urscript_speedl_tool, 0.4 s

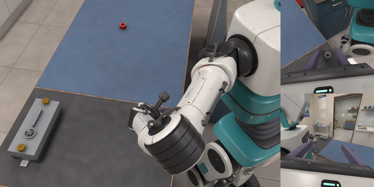R 482 455 915, -93 19 -31, -28 16 95, 128. L 104 840 584, 42 72 55, 80 0 -61, 62. Base. Camera 883, 0 77 64, 100 0 0

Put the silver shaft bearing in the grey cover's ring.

speedl(in_tool([0.000, 0.000, 0.000, 0.00, 0.00, 0.00]), a=5) # right
rq_move(0) # right
speedl(in_tool([-0.032, -0.003, 0.025, 0.00, 0.00, 0.00]), a=5) # left
rq_move(160) # left
set_base([0.000, 0.000, 0.000])
